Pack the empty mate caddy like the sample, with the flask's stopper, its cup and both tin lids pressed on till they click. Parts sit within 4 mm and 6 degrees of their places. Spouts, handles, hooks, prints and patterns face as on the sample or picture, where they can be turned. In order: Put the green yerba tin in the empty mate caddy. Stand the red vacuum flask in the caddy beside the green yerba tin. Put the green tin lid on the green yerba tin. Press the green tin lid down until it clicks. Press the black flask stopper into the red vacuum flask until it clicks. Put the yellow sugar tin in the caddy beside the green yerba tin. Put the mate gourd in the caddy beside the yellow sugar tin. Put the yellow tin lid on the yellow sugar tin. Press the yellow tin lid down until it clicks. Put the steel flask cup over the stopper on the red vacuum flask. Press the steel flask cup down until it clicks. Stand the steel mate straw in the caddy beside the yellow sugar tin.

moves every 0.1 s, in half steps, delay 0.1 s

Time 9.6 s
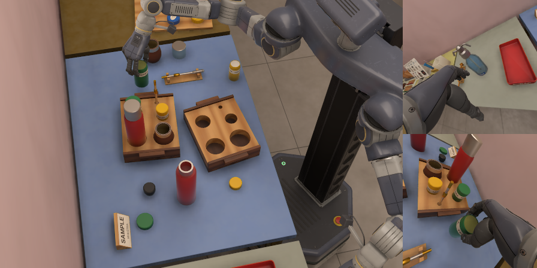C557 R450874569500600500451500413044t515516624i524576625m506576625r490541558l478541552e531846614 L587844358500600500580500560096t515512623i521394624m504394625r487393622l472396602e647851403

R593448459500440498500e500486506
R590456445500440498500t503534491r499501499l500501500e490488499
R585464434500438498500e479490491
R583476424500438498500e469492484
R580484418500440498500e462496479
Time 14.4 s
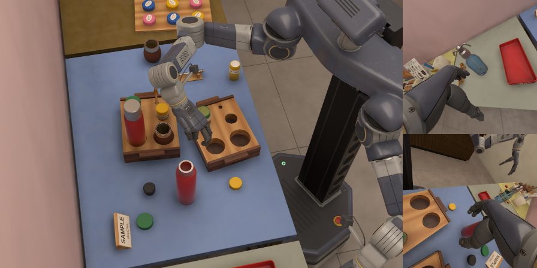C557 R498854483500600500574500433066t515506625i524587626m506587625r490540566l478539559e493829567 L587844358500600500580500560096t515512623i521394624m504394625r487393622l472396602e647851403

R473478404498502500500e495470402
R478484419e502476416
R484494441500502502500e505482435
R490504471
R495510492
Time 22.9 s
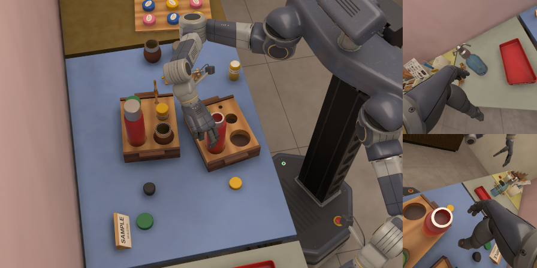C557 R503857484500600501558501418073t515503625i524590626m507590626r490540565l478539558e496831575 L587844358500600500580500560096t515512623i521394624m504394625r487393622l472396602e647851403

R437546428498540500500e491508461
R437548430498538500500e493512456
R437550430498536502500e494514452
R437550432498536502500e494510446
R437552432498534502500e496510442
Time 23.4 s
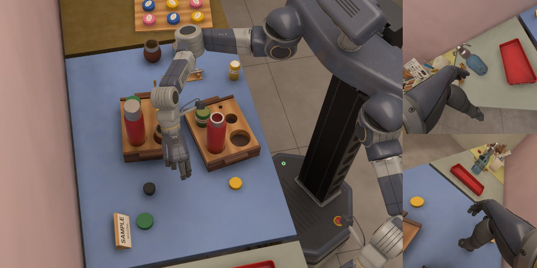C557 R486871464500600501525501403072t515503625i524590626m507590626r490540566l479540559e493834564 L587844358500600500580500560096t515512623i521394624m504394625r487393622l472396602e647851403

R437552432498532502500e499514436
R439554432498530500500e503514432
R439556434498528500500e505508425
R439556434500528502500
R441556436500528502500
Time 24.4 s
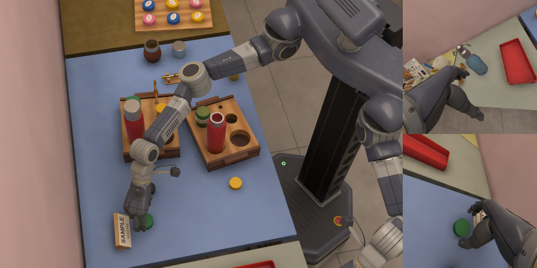C557 R458898434501600500478500402072t515503625i524590626m507590626r490540566l479540559e498839528 L587844357500600500580500560096t515512623i521394624m504394625r487393622l472396602e647851403

hold
R502498502
hold
hold
hold
R500510504t500503500i499496500m500495500
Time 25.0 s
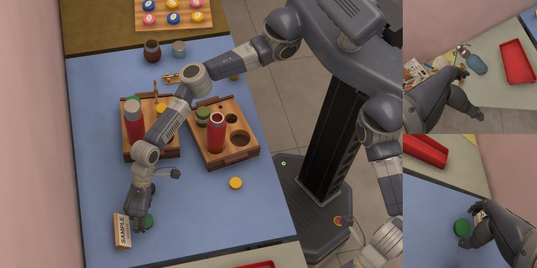C557 R458899434500600500478500403072t515503625i524590626m507590626r490540566l479540559e499840528 L587844358500600500580500560096t515512623i521394624m504394625r487393622l472396602e647851403

R500524504
R502532504t500503500i500496500m500495500
R500528504t500503500i500496500m500495500
R500516504t500503500i500496500m500495500
Rt500503500i500496500m500495500
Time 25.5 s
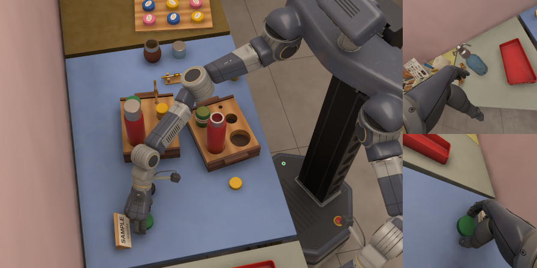C557 R458906434500600500478500403062t515507625i524584626m507583626r490540566l479540559e500843526 L587844358500600500580500560096t515512623i521394624m504394625r487393622l472396602e647851403

Rt500503500i500495500m500494500
Rt500503500i500495500m500494500
Rt500504500i500495500m500494500
Rt500499500i500495500m500499500
Ri500494500
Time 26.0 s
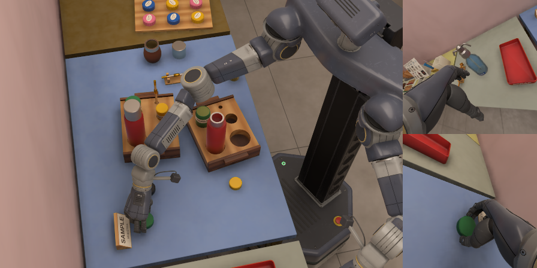C557 R458906434500600500478500403051t515510625i524577626m507576626r490540566l479540559e500844526 L587844358500600500580500560096t515512623i521394624m504394625r487393622l472396602e647851403

Ri500494500
Rt500507500i500497500m500496499
Rt501522497i499493498m499490497r500500498l500500498
R502496502t502534494i498487497m499485495r500500497
R502486504500498500500t503534493i498485496m499484495r500500497l501500497
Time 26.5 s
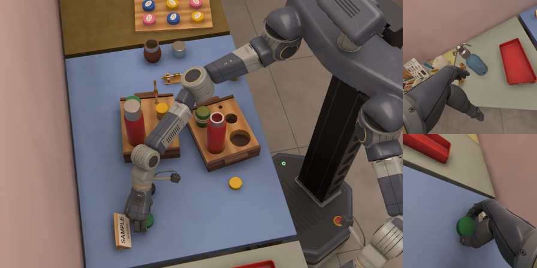C557 R458906434500600500478500403048t515511625i524574626m506574625r490540565l479540558e500844526 L587844358500600500580500560096t515512623i521394624m504394625r487393622l472396602e647851403

R505474510t502535492i498481495m500481494r500500497
R512458529500496500500r500500497l501501498e479480540
R522444553500492500500r500500497l500500498e471478568
R527440572500488500500i499483496r500500497l500500498
R532440582500488500500
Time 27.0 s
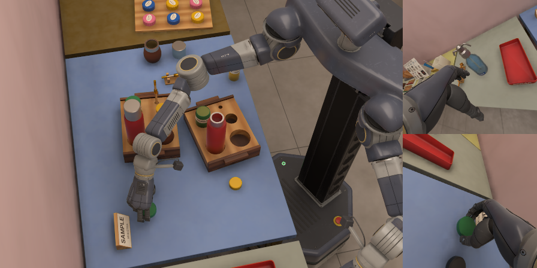C557 R461896441500600500482500402047t515511625i524573625m506573625r490540560l479540554e496840536 L587844358500600500580500560096t515512623i521394624m504394625r487393622l472396602e647851403

R533444588500488500500i498483496r500501497l500501498
R533448590500488498500
R533450590500488498500e502488586
R533452592502488498500r500501499l500501499e506482584
R535454594502488498500
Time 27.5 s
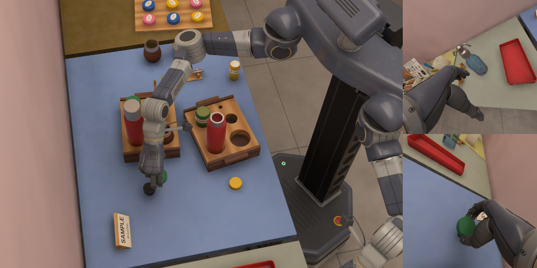C557 R470882465499600499493499400047t515511625i524573625m507573625r490541557l479541552e494838562 L587844358500600500580500560096t515512623i521394624m504394625r487393622l472396602e647851403

R535456594500488498500
R535460594500486500500r499501499
R537462594500486500500e530494574
R539462593500486498500e533492572
R541466593502486498500e539498571
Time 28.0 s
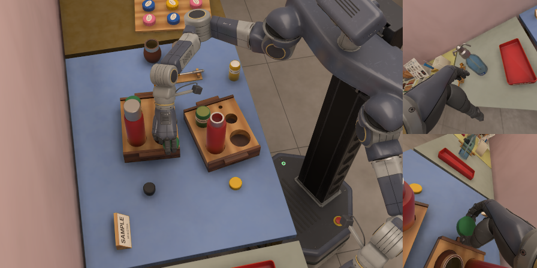C557 R479871490499600499505499400047t515511625i524573625m507573625r490542556l478542551e500837585 L587844358500600500580500560096t515512623i521394624m504394625r487393622l472396602e647851403

R545468593502486498500e543502565
R549470591500484498500e549502565
R555476588500484498500e552506558
R560482584500484500500e558510556
R565494571500484500500e558516546
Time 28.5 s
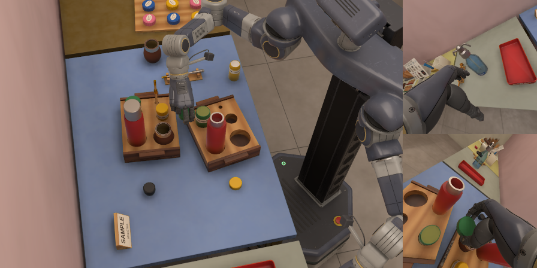C557 R493864514500600500518500402047t515511625i524573625m507573625r490542556l478542551e514837603 L587844358500600500580500560096t515512623i521394624m504394625r487393622l472396602e647851403

R566508557500484498500e555522536
R551524538502486498500e542524523
R532536520e531524514
R515536507500496500500
R504528502
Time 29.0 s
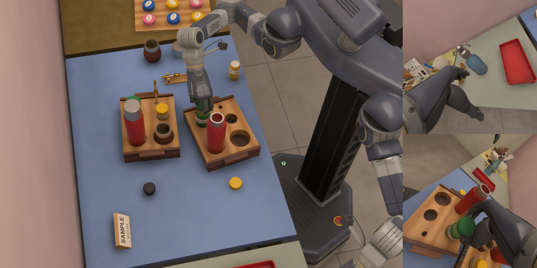C557 R506869525500600500529500404047t515511625i524573625m507573625r490542556l478542551e528843613 L587844358500600500580500560096t515512623i521394624m504394625r487393622l472396602e647851403

R502514502
Rt503536492
hold
hold
R498510502
R496520502500500498500
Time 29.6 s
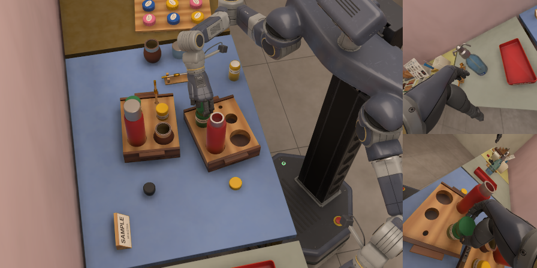C557 R506872525500600500529500404047t515511625i524573625m507573625r490542556l478542551e529845613 L587844358500600500580500560096t515512623i521394624m504394625r487393622l472396602e647851403

R496528502
R498530502
R502526502
R502520502
R502510502
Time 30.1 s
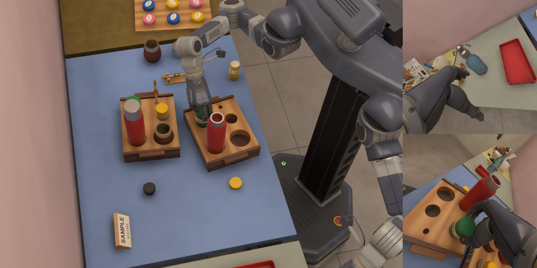C557 R505879525501600500529500404047t515511625i524573625m506573625r490542556l478542551e531850612 L587844358500600500580500560096t515512623i521394624m504394625r487393622l472396602e647851403

hold
hold
R500508502
R500514502
R500518502e504502502
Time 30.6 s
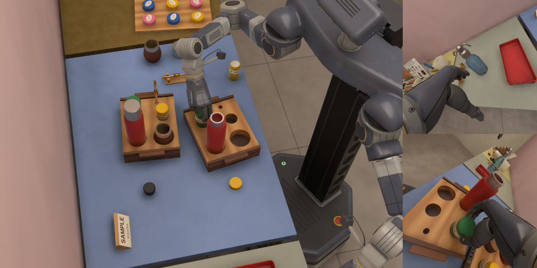C557 R505880525501600500529499404047t515511625i524573625m506573625r490542556l478542551e532851612 L587844358500600500580500560096t515512623i521394624m504394625r487393622l472396602e647851403

R500522502
R500520504
hold
hold
hold
R498518504
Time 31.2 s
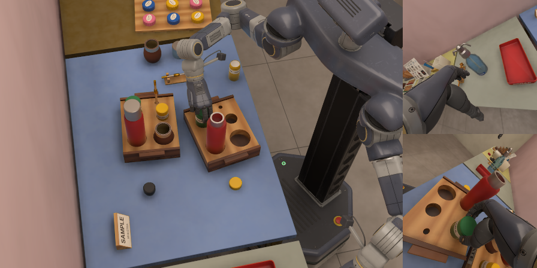C557 R505882525501600499529499404047t516511625i524572625m506573624r490542556l478542551e532851612 L587844358500600500580500560096t515512623i521394624m504394625r487393622l472396602e647851403

R498522504
hold
R498516504
hold
hold
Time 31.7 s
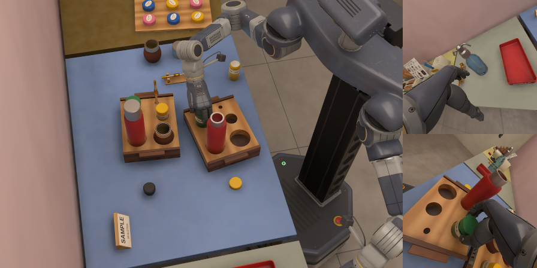C557 R505883525501600500529500404045t517512625i524571625m506572624r490542556l478542551e533851612 L587844358500600500580500560096t515512623i521394624m504394625r487393622l472396602e647851403

R498504502
R498496504
hold
R502498502
hold
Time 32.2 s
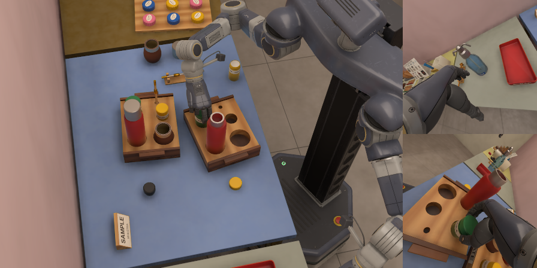C557 R505883525501600500530500404045t517512625i524571625m506572625r490542556l478542551e533851612 L586844358500600500580500560096t515512623i521394624m504394625r487393622l472396602e647851403

R502498502
Rt500526495i499488497m500487496
Rt500509499i500496499m500495499
R500496502t500499500i500501500m500501500
R500494502t500498500i499502500m500502500
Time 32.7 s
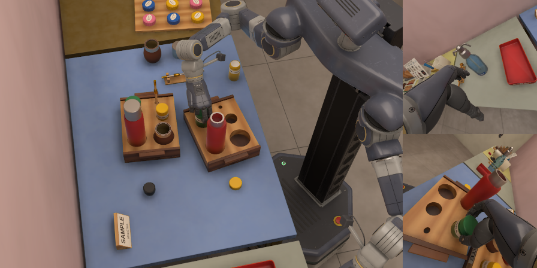C557 R505883525501600500529500404047t517511625i524572625m507573625r490542556l478542551e533851612 L587844358500600500580500560096t515512623i521394624m504394625r487393622l472396602e647851403

R502492502t500498500i499503500m500503500
R502484502t500497500i500504500m500504500
R500476504t499495500i500511500m500510500r500500503l501498502
R498472506t499497500r500499504l500499503
R498474506t499501500r500500505l500498506
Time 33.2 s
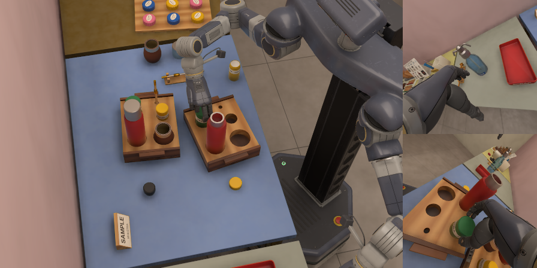C557 R505878526501600500530500404061t516506625i524581625m507582625r490542558l479541553e532849612 L587844358500600500580500560096t515512623i521394624m504394625r487393622l472396602e647851403

R500484504t499503500r500500504
Rr500500503l500500503
Rr500500502l501500502
Rr500500502
hold
Rr500499501l500500501
Rr500499501
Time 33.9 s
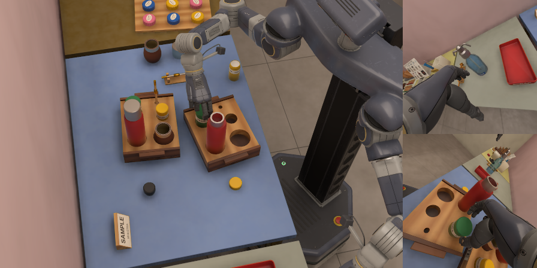C557 R505875526501600500529500404062t515508625i524585625m507585625r490541565l478539559e531848612 L587844358500600500580500560096t515512623i521394624m504394625r487393622l472396602e647851403

R500500500
Rr500499501
hold
R502500502
hold
R502500502500500502500t500507499i500491500m500492500
Rt500511499i500488500m500488500
Rt500512500i500488500m500488500
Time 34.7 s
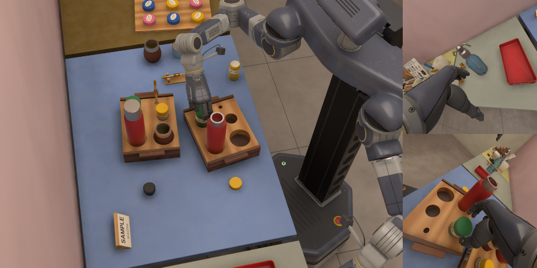C557 R505876526500600500529500404058t515510625i524582625m507583625r490540566l478539560e531848612 L587844358500600500580500560096t515512623i521394624m504394625r487393622l472396602e647851403

Rt500511500i500489500m500489500
Rt500509500i500495500m500495500
Rt499502500i500496500m500496500
Rt499502500
Rt500502500i500498500
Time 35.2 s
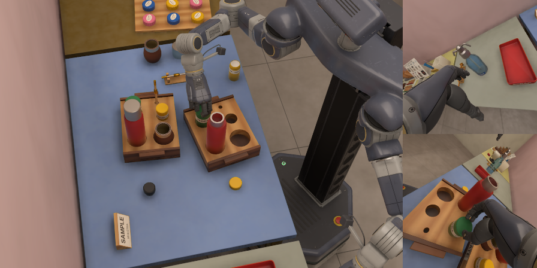C557 R505876526500600500529500404028t515525624i524567625m507568625r490540566l478539560e531848612 L587844358500600500580500560096t515512623i521394624m504394625r487393622l472396602e647851403

Rt501512497i499494498m500494498r500500498l501500498
Rt500503500i500499500m500499500r501500500l501500500
Rt500498501i500502501m500501501r500500501
Rr500500501l500500501
hold
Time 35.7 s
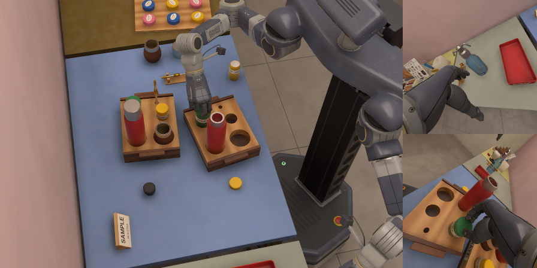C557 R505876526500600500529500404022t515528624i523566626m507566625r490540566l479539559e531848612 L587844358500600500580500560096t515512623i521394624m504394625r487393622l472396602e647851403

hold
R500504502
R502512502
R502516502e504502502
R500522502
R500530502t500501500i501501500m500501500
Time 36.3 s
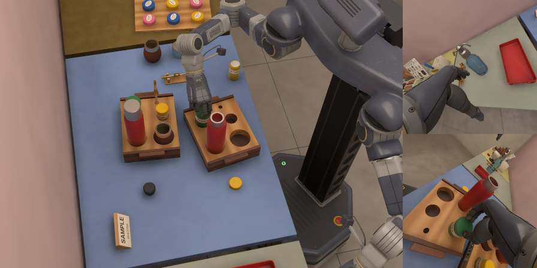C557 R505876526500600500529500404024t515526625i523565625m506565625r490540566l479539560e531848613 L587844358500600500580500560096t515512623i521394624m504394625r487393622l472396602e647851403

R500534502
R498538504i501502500
R498542504t500503500m500502500
R498544504t501502500m500501501
R496502502500500500500t501506499i500499500m500498500r500500499l500500499 L494498502
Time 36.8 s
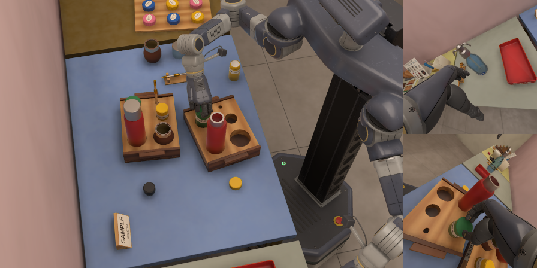C557 R505877526499600501529501404025t515525624i523565624m506566624r490540566l479539560e531848613 L588844358500600500580500560096t515512623i521394624m504394625r487393622l472396602e647851403

R494502502t501511498i500497500m500496499r500500497l500500497
R496506500t501511497i499495499m500495498l501500497
Rt501508498r500500497
Rr500500497l501501498
R500502504t499490503i501504501m500505502r500500499l500500499
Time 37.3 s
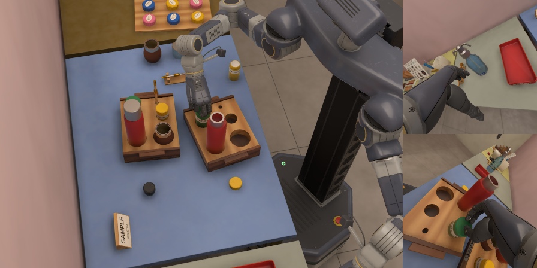C557 R504877525499600500529501404009t516538621i523563624m506561623r490540562l479539556e531848612 L587844358500600500580500560096t515512623i521394624m504394625r487393622l472396602e647851403

Ri501505502r500501503l500499503
Rt499483503i501514502m500513502l500499503
Rt499475501i501525501m500517501r500501503
Rt500467499i501530500m500526500r500500502l500500501
Rt500470498i500525498m500523499l500500501
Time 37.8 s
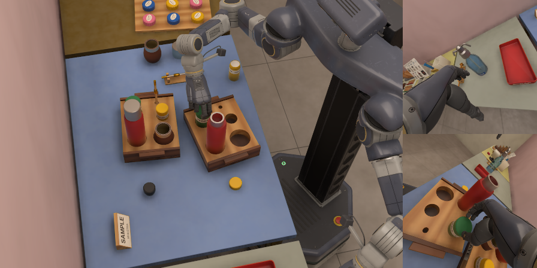C557 R504877526499600501529501404048t515516625i524581626m506578626r490541565l479539558e531848612 L587844358500600500580500560096t515512623i521394624m504394625r487393622l472396602e647851403

Rt500488498i499505499m500509499
Rt500503500i499496500m500499500
Rt500508501i500494501m500495500
Rt500506501 L502500502
Ri500498500m500499500
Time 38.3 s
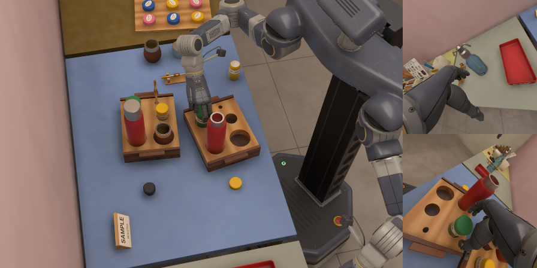C557 R504877526499600501529501404073t515502624i524590625m506590625r490541566l479539559e531848612 L587844358500600500580500560096t515512623i521394624m504394625r487393622l472396602e647851403

Ri500499500
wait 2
R504504502t500506500i500494500m500495500
R506512502498500498500
R504514502t500506500i500495500m500495500
R502514502t500505500i500495500m500495500
